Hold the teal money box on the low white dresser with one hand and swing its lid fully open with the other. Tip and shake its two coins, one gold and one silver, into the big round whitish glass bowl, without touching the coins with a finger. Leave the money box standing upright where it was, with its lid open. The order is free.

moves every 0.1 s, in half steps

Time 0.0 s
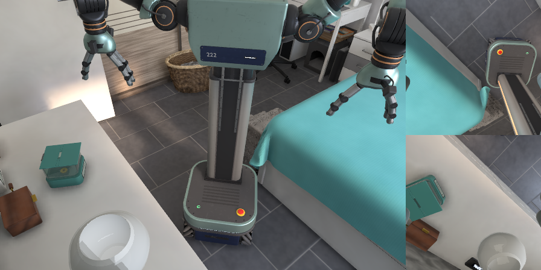C541 R428614450500600500599500485126t500425646i512574647m488574647e399556524 L607615406500600500401500515126t500575645i512426647m488426647e636525474

R500498503 L500498503
R500504503 L500504503
R500516503e500516500 L500516503e498516499
R500530503e503528500 L502530501e500534500
R500542503e498546499 L502542501e501544498
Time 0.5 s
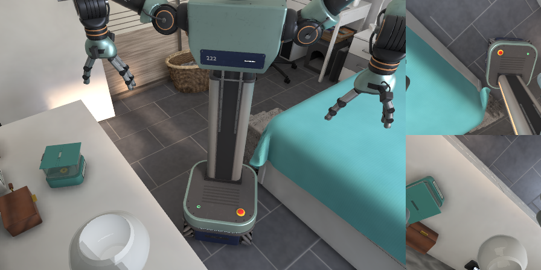C541 R428619450500600500599500485126t500425646i512574647m488574647e398560524 L607620406500600500401500515126t500575645i512426647m488426647e636529474

R500552503e491566495 L502552501e504546495
R500548503e494556498 L500548503e501544496
R500540503e500542500 L500542503e500542500
R500538503e500538500 L502538504e500540500
R502536504e503534500 L502536504e498538499
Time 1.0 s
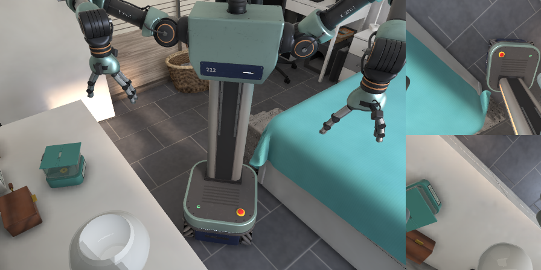C541 R428632450500600500599500485126t500425646i512574647m488574647e397574524 L607632407500600500401500515126t500575645i512426647m488426647e636541473

R502538504e500536500 L502538501e498538499
R500536503e502536501 L502536501e498538499
R499530502e508520503 L500528503e495536503
R500514503e512502504 L500514503e493524505
hold
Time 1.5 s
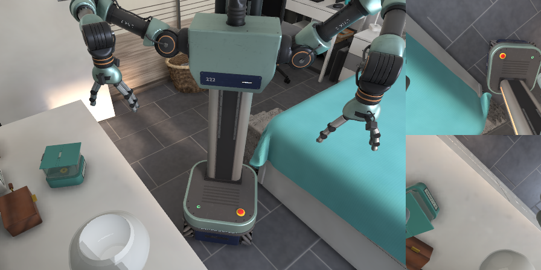C541 R428639450500600500599500485126t500425646i512574647m488574647e399581524 L607640407500600500401500515126t500575645i512426647m488426647e636550474

hold
hold
hold
hold
L502498501
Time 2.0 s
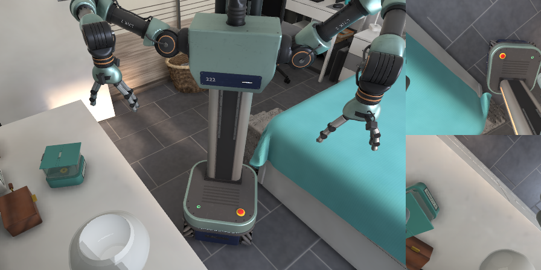C541 R428639450500600500599500485126t500425646i512574647m488574647e399581524 L607640407500600500401500515126t500575645i512426647m488426647e636550474

R508500503500498497500
R515502507501494493500
R522504507504490488500
R531504509505488484500
R540504511506486479500
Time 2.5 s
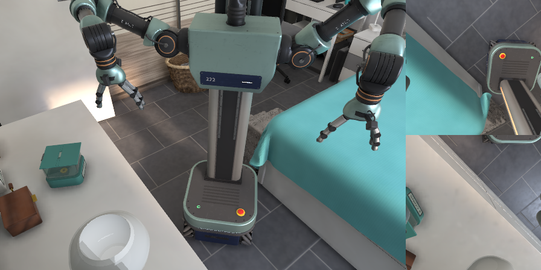C541 R433640452508600503599492491126t500425646i512574647m488574647e399581524 L607639406500600500401500515126t500575645i512426647m488426647e636550474

R547502511504484475500
R551500512505482471500
R560498514504480465500
R566494513503480464500
R570490514501480460500
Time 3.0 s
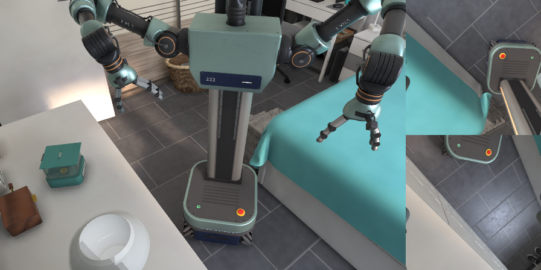C541 R451640455538592512592461509126t500425646i512574647m488574647e399580522 L607640406500600500401500515126t500575645i512426647m488426647e636550474

R571482513502482456500
R574474510500484452500
R573468504497486449500
R572462498494488447500
R569454493491494447500
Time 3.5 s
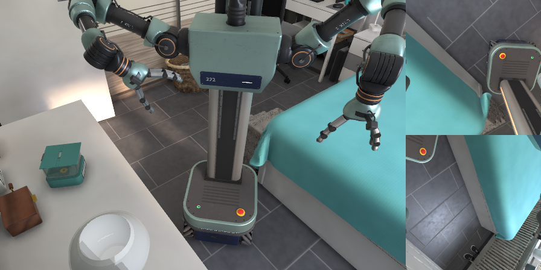C541 R472631456573566517562425522126t500425646i512574647m488574647e399579519 L607640406500600500401500515126t500575645i512426647m488426647e636550474

R564448487489500446500
R554446479488504447500
R546444470487508449500
R540444462487514452500
R530446455487520455500
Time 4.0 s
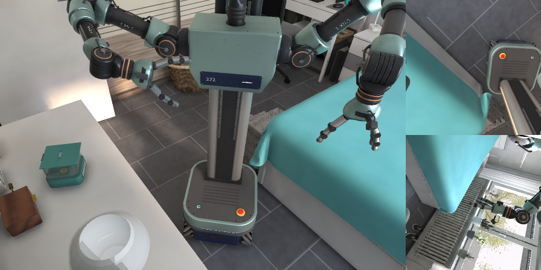C541 R485616448596527505525408529126t500425646i512574647m488574647e399579516 L607640406500600500401500515126t500575645i512426647m488426647e636550474

R518452451489524459500
R510456445490528461500
R501464440490530467500
R495472438492532471500
R487480436496536476500
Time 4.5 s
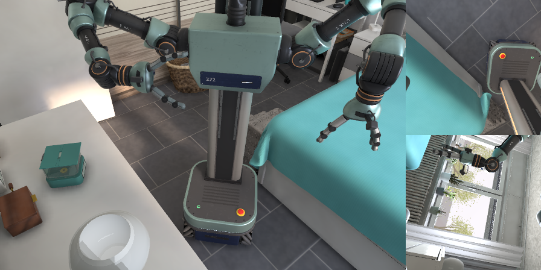C541 R486605430597496477504406534126t500425646i512574647m488574647e399579512 L607640406500600500401500515126t500575645i512426647m488426647e636550474

R483490438498536483500
R477498442498536486500
R475506445501534488500
R473512451503532492500
R475518455505530497500
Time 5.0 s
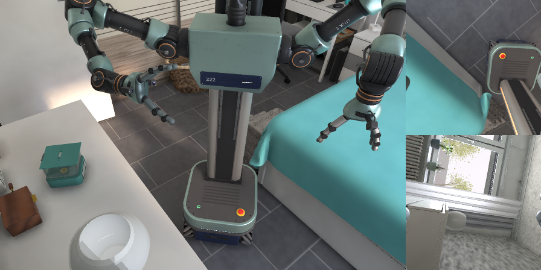C541 R479606414585486448504405532126t500425646i512574647m488574647e398581509 L607640406500600500401500515126t500575645i512426647m488426647e636550474

R474520462507526498500
R476522466508524499500
R477524471507522501500
R480524477506518502500
R484520482506514502500
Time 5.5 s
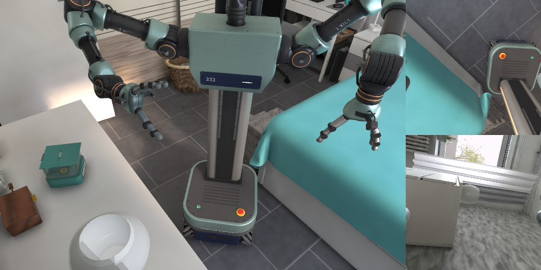C541 R473613405573490432510403524126t500425646i512574647m488574647e398582507 L607640406500600500401500515126t500575645i512426647m488426647e636550474

R487516487506512502500
R491512493504508501500
R492508497503506500500
hold
R499500502
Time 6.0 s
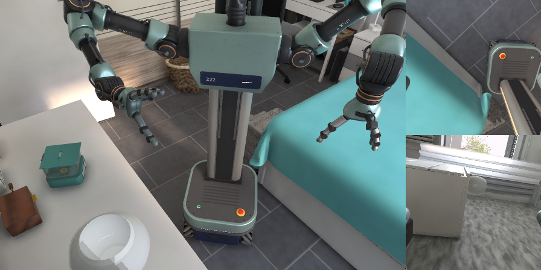C541 R470616402569493428511403521126t500425646i512574647m488574647e397582506 L607640406500600500401500515126t500575645i512426647m488426647e636550474

hold
hold
hold
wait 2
R501496506
hold
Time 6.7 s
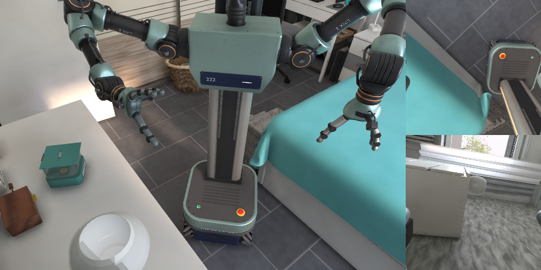C541 R470616402569493428511403521126t500425646i512574647m488574647e397583507 L607640406500600500401500515126t500575645i512426647m488426647e636550474

R501496506
hold
hold
R498514506507500498500
R494530511514498495500
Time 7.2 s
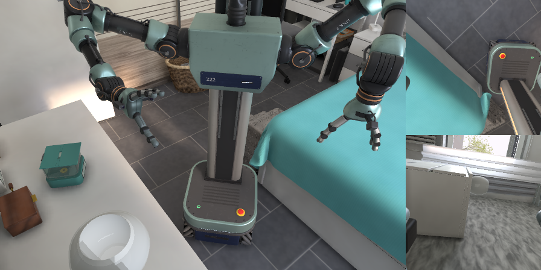C541 R470617403569494428511402519126t500425646i512574647m488574647e396585508 L608640406500600500401500515126t500575645i512426647m488426647e636550474

R489542514518500494500
R486550512521504493500
R482554506522508492500e488596529
R482550501520510490500e493592528
R478548493519516489500e501604528
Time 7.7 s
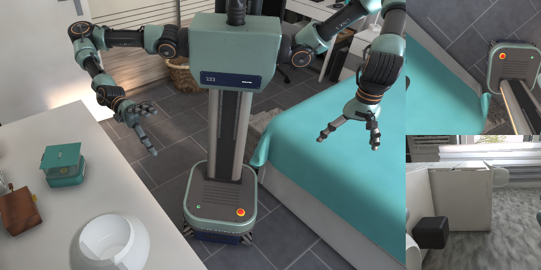C541 R466631404565502424503400500126t500425646i512574647m488574647e391611517 L607639407500600500401500515126t500575645i512426647m488426647e636550474

R473544486516522490500
R470540484515526487500 L500498503
R468538483514528485500e524602521
R464532482511530483500e529596518
R461524482509532482500e530584513
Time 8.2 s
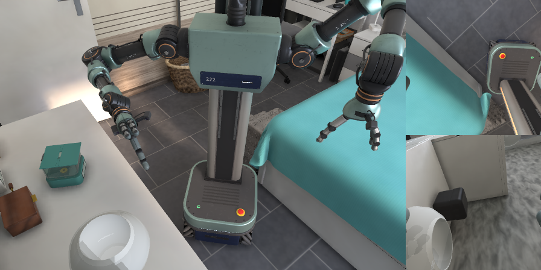C541 R456643398543505410486402488126t500425646i512574647m488574647e396638523 L607639407500600500401500515126t500575645i512426647m488426647e636550474

R461520485508534481500e533578510
R463518486505534481500
R462514490503532480500
R461512492502530478500
R461512495500532477500
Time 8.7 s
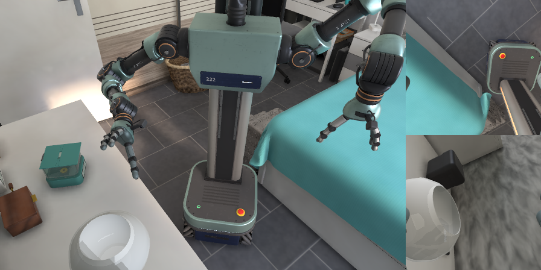C541 R444648394515503401463407492126t500425646i512574647m488574647e406657525 L607640407500600500401500515126t500575645i512426647m488426647e636550474

R461510498499532479500
R462508500499530479500
R462508503499530479500
R462508506497530478500
R463508509496532476500
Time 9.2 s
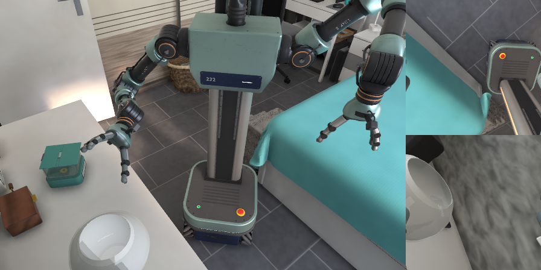C541 R433651394487501401444417507126t500425646i512574647m488574647e418671525 L607640407500600500401500515126t500575645i512426647m488426647e636550474

R464506510494530478500
R465506513494530478500
R466508517493530477500
R467508520492530478500
R467508523492530478500
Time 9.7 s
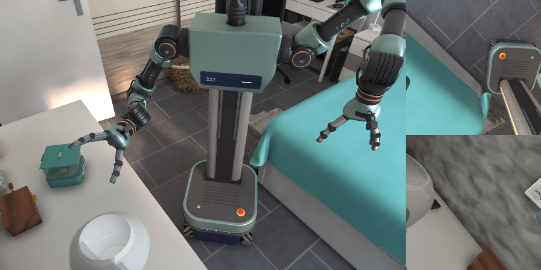C541 R423653398460501408433432529126t500425646i512574647m488574647e431681524 L607640407500600500401500515126t500575645i512426647m488426647e636550474

R469508524492530478500
R472510526492530478500
R475510529489530479500
R475510531489530479500
R477510533489528479500
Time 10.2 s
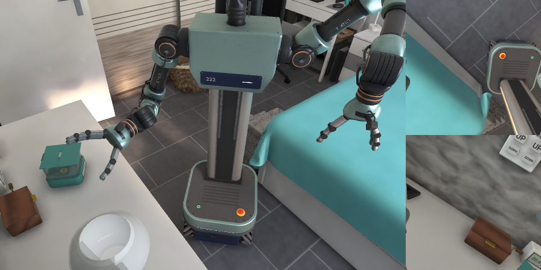C541 R415657406437504423432450553126t500425646i512574647m488574647e445688523 L608640407500600500401500515126t500575645i512426647m488426647e636550474

R478510534489530479500
R482510536488530480500
R485512539488530480500
R486512540489530481500
R487512543486532482500
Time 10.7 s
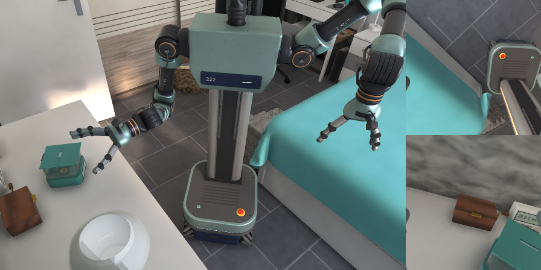C541 R410660416419510442442469576126t500425646i512574647m488574647e458691520 L608640407500600500401500515126t500575645i512426647m488426647e636550474

R491512544486532482500
R494512543486530482500
R497512546485530483500
R499514547487530485500
R503514548487532485500
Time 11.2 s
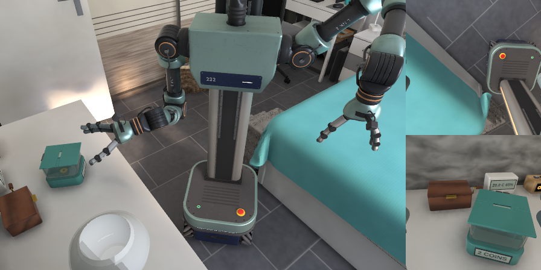C541 R409664427409517463461487591126t500425646i512574647m488574647e472693518 L608640407500600500401500515126t500575645i512426647m488426647e636550474

R505512545487530487500
R506510541489528489500
R506508535490522490500
R505506527493516492500
R500502516497510498500
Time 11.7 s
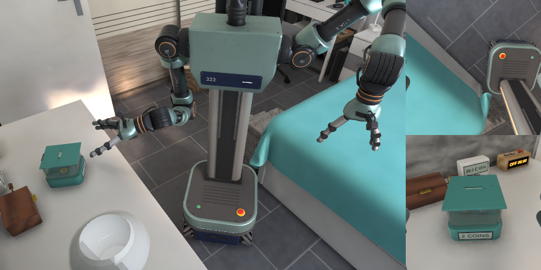C541 R411667438404524483482500598126t500425646i512574647m488574647e483692515 L608640407500600500401500515126t500575645i512426647m488426647e636550474

R499500504498504499500
hold
hold
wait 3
R496498502
hold
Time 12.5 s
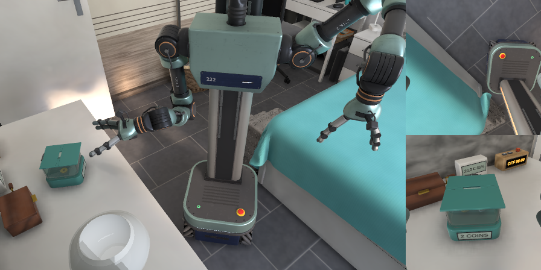C541 R410667438404524484483500599126t500425646i512574647m488574647e482692515 L608640407500600500401500515126t500575645i512426647m488426647e636550474

R499500502
hold
hold
R490516500
R480538497
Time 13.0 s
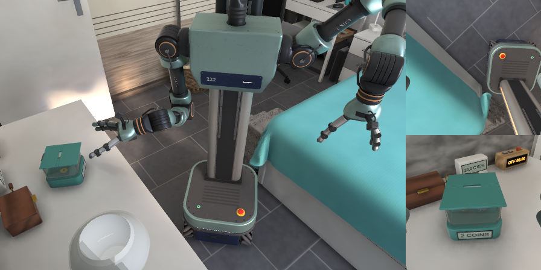C541 R409669437404524484483500599126t500425646i512574647m488574647e480692515 L608640407500600500401500515126t500575645i512426647m488426647e636550474

R467564494501498498500
R458578492
R449574491500500497500
R440564489
R437544489
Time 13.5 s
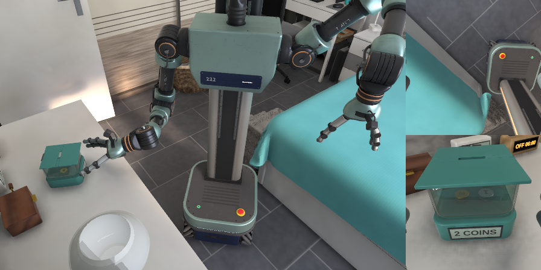C541 R396688434405525483483500599126t500425646i512574647m488574647e459691521 L607640407500600500401500515126t500575645i512426647m488426647e636550474

R439526490
R448514492
R459506494
R477502497
hold
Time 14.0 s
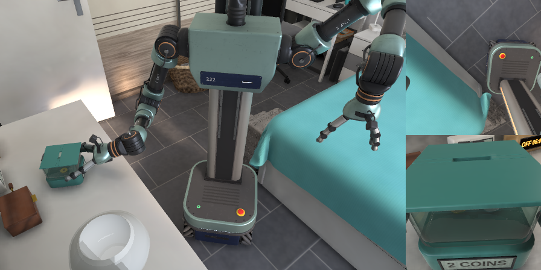C541 R385691432405525483483500598126t500425646i512574647m488574647e443687521 L607640407500600500401500515126t500575645i512426647m488426647e636550474

hold
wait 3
R502500501
hold
R502498501500498500500
hold
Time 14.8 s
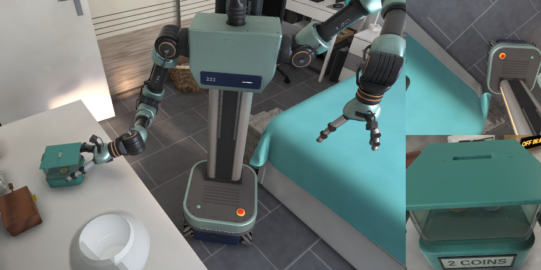C541 R385692432405526483482500598126t500425646i512574647m488574647e444687521 L607640407500600500401500515126t500575645i512426647m488426647e636550474

hold
Rt500504500i500496500m500496500 L504502501498504503500
Rt500505500i500495500m500495500 L507506498495508506500
L511508496494510508500
Rt500504500i500496500m500496500 L511510496493510509500
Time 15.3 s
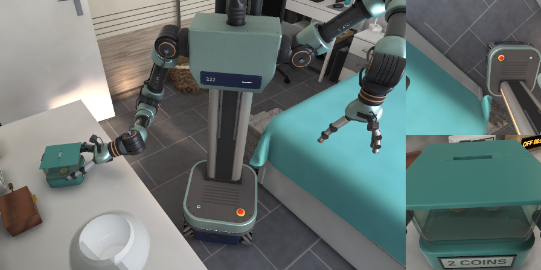C541 R385692432405526482482500598123t500429646i512569647m488569647e443687521 L608641406497600498402497519126t500575645i512426647m488426647e642554475

Rt500504500i500496500m500496500 L509512495493512509500
Ri500496500m500496500 L508514493491514511500
Rt500503500i500496500m500496500 L507516491491514511500
Rt500503500i500501500m500496500 L505518491491512511500
Rm500496500 L502518491490512510500
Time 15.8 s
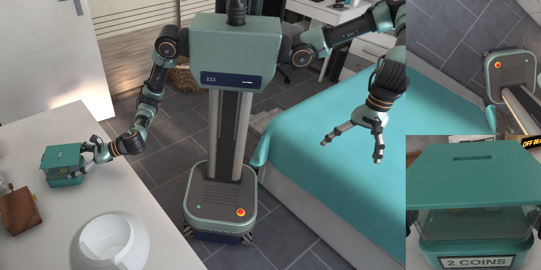C541 R385691432405526482482500598112t500435646i512564647m488563647e443687521 L610645403485598491406488532126t500575645i512426647m488426647e655570477

Rt500503500i500502500m500501500 L499516492488512509500
Rt500503500 L497516488487512510500
Rt500503500 L495518486487512510500
Rt500508502i500492502m500491502 L493518487487512510500
Rt500520502i500483503m500481502 L490516487487512510500
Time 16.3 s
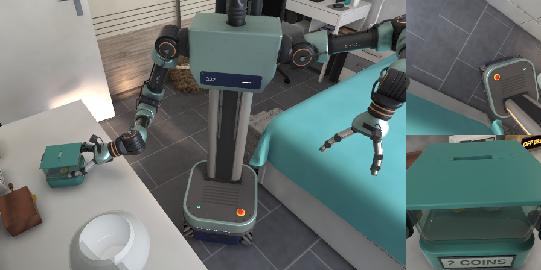C541 R385691432405526482482500598109t500439646i512565647m488564647e443687521 L609651399474595482412484544126t500575645i512426647m488426647e665590478

Rt500530501i500475503m500474502 L485516486487512510500
R499496502t500530500i500478502 L483516486485510509500
R499480502t500530500m500475501 L480516484485510509500e509556495
R504458501 L478514483485510509500e501536496
R515436494500492500500 L478512483485510509500e499572494
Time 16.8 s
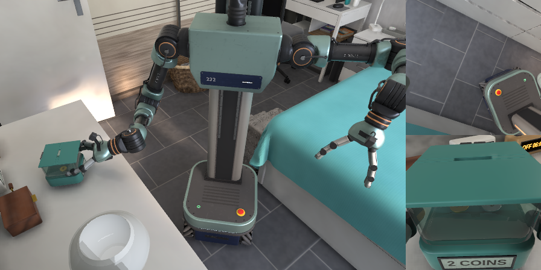C541 R385689432405526482482500598104t500441647i512562648m488562647e442687521 L605655394464590475418483554126t500575645i512426647m488426647e667608476

R531426483500484500500 L475510483484508510500e494596488
R552432472499474502500e518510494 L474510482485508509500e490590487
R568444465499466502500 L471510482485508509500
R572452463499464502500 L469506481484508508500
R572456463499462502500 L465506483484506508500
